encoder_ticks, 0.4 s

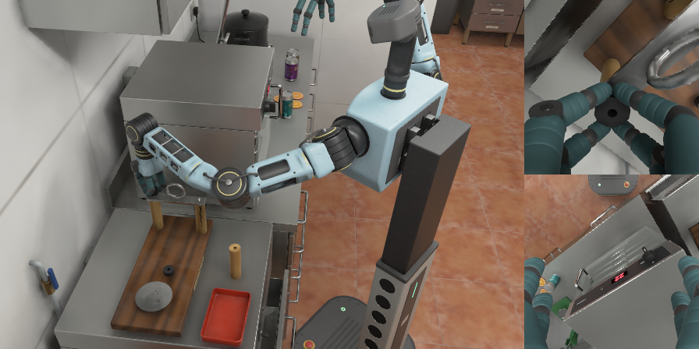R joints 157 4 -111 57 -25 115 146, 349 -13 594, 0 0 -100, 0 100 0, 112, tips 19 -66 131, 19 66 131, -19 66 131, -19 -66 131. L joints 54 57 -31 67 -119 106 166, 510 505 187, 0 -1 -100, -99 17 0, 0, tips 19 9 129, 19 -8 131, -19 -8 130, -19 8 131. Torso joints 865. Base. Camera -479 1130 1178, 51 -58 -64, -74 -67 1
3837,2090,781,2699,1764,3358,3705,112,19,-66,131,19,66,131,-19,66,131,-19,-66,131,2657,2699,1699,2814,698,3255,3939,0,19,9,129,19,-8,131,-19,-8,130,-19,8,131,865,0,0,2048

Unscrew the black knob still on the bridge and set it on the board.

3837,2090,781,2700,1764,3358,3705,112,19,-66,131,19,66,131,-19,66,131,-19,-66,131,2686,2701,1699,2815,697,3283,3936,0,19,5,128,19,5,125,-19,2,126,-19,-6,125,865,0,0,2048
